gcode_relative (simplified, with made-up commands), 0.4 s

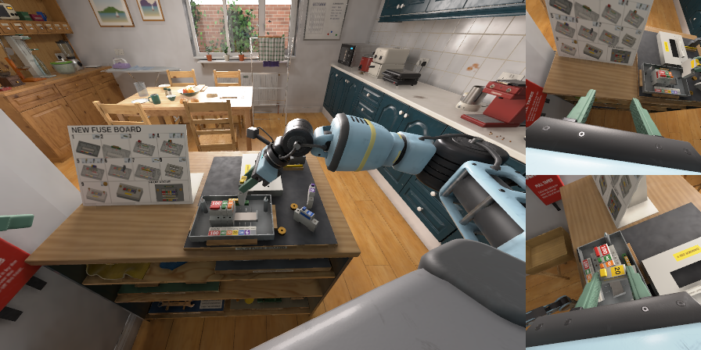R 540 -111 178, 31 57 -76, 88 -47 0, 44. L 453 307 300, 61 -28 -74, -42 -91 0, 62. Base. Head -20 40. Camera 157 -28 532, 72 -26 -64, -33 -94 0

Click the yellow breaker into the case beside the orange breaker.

T1 G91 G1 X-11.2 Y21.1 Z-42.8 A0.2 B0.0 C7.9 S34.2
